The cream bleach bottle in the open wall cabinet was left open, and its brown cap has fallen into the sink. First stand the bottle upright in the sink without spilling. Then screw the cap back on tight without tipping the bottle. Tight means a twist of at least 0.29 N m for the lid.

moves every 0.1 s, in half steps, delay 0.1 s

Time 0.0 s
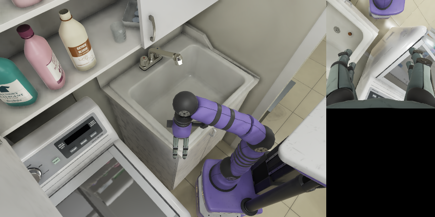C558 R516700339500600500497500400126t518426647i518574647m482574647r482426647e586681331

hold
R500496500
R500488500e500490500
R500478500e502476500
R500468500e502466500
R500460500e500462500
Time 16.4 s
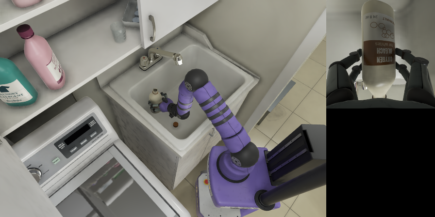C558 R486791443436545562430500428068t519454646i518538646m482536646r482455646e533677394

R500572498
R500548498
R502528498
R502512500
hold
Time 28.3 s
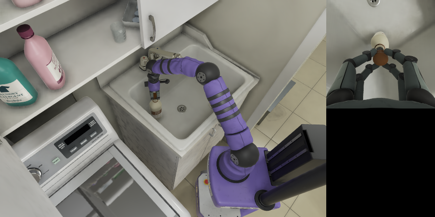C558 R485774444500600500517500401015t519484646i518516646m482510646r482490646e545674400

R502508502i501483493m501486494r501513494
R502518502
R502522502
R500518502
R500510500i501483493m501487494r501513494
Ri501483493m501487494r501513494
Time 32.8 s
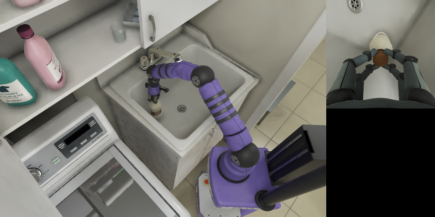C558 R485784445499600501462500407013t519486645i518515645m482509644r482491644e539678399

R504540500498594500500
R502542500498594500500
R502542498498594498500
R502542498498594498500
R502542500498594498500
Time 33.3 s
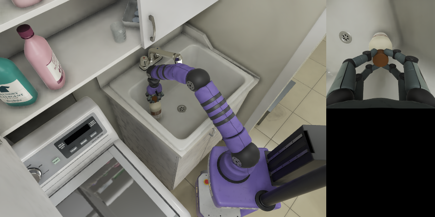C558 R485785444499600501405500469013t519486645i518515644m482509644r482491643e534677394

R502542500498594500500
R502544498498592500500
R502544498498592498500
R502544498498594498500
R500544498498594498500
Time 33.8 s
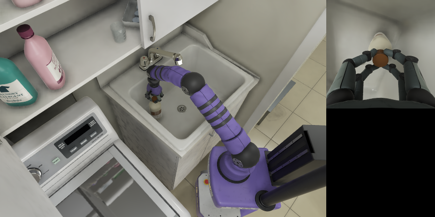C558 R486785445499600500415499553013t519485645i518515644m482508644r482491643e528678390

R500544498498594498500
R500544498498594498500
R500544496498594498500
R500544496498592498500
R502546498498582498500
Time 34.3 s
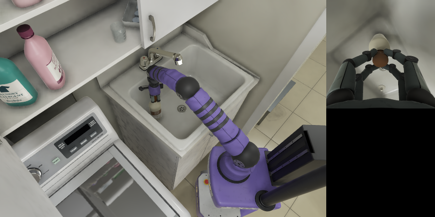C558 R485785445499600500486500599013t519485645i518515644m482508643r482491643e523679385

R500546498498566498500
R500544496498542498500t499514495m500481492r500519493
R500544496498518498500
hold
hold
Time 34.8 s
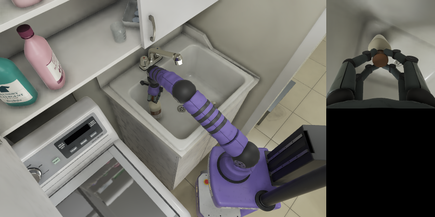C558 R485785445499600500536500593013t519485645i518515644m482508643r482491643e520680382

R502548496498510498500
R503552494498522498500
R503554494498530496500
R505556494498540496500
R503556494498562498500
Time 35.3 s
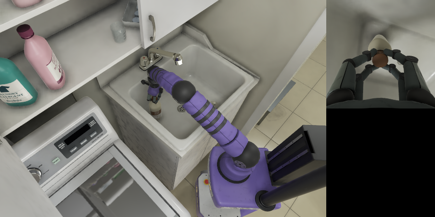C558 R486785444499600501548500588013t520485645i518514644m482508643r482491643e519681381

R502556496496582498500
R502556498496598496500
R502556498496608496500
R502556498496612498500
R504554498496610498500
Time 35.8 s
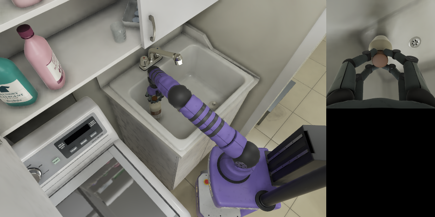C558 R486785444498600501596501528013t520485645i518514644m482508643r482491643e515683377

R504554498496600496500
R506554497496584496500
R511552495494560495500
R509552493494536495500
R505552492494518495500
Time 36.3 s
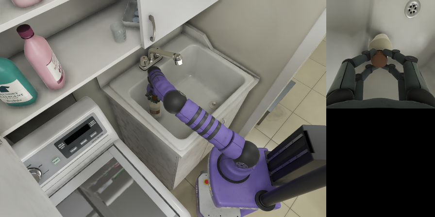C558 R485786445497600502587503450013t519483645i518512643m482507642r482491643e511687374

R505552490
hold
R505552490494504495500
hold
R505550490t499512496i500486496m500487495r500514495
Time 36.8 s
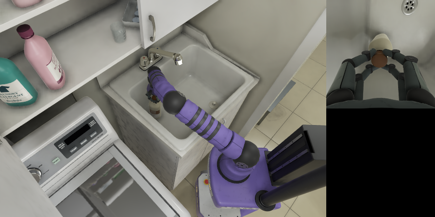C558 R485786445498600502583503445013t519483645i518512643m482507643r482492643e510687373

R505538490t500504499i500495499m500495499r500505499
R505528490t500499500i500500501m500500501r500500501
R505526492t500499500i500501500m500501500r500499500
Rt500499500i500501500m500502500
Rt500498500i500502500m500502500r500499500
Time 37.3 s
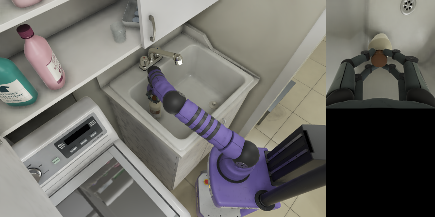C558 R486786445499600501583502444016t520481645i518513643m482508643r482489644e511687373

Rt499494500i500507501m500509501r500493501
Rt499486501i500518504m500522503r500481503
Rt498479501i500530505m500530503r500471504
R500508498t499478500i500526503r500471502
Rt500491500i500512501r500485501
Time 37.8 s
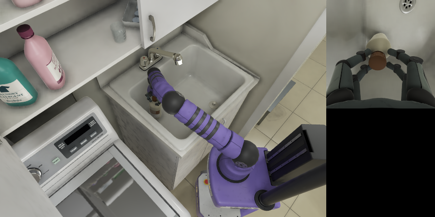C558 R486789444500600500583500444045t519468646i518529646m482526646r482473646e510689373

Rt500499500i500502500r500496500
Rt500504500r500502500
R500492500
R500478500m500500501
R500458498
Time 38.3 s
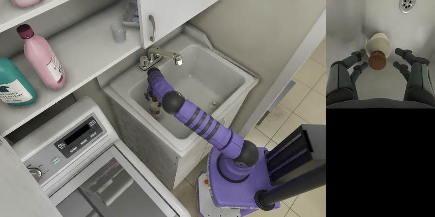C558 R486788444500600500582500443065t518459646i518541647m482540646r482459646e510688373

R502438496
R507426495
R511426489
R512438485
R511454487
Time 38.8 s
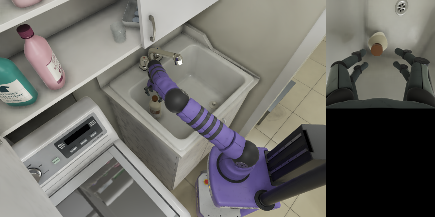C558 R487774443500600500582500443065t518460646i518540647m482540647r482460646e513678369

R509474491
hold
hold
hold
R500500500
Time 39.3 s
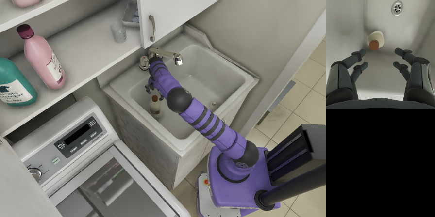C558 R489765440500600500583500443065t518460646i518540647m482540647r482460646e515673367

hold
hold
hold
hold
hold
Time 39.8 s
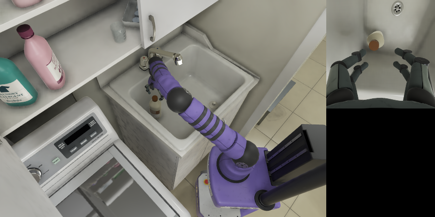C558 R489765440500600500582500443065t518460646i518540647m482540647r482460646e515673367

done
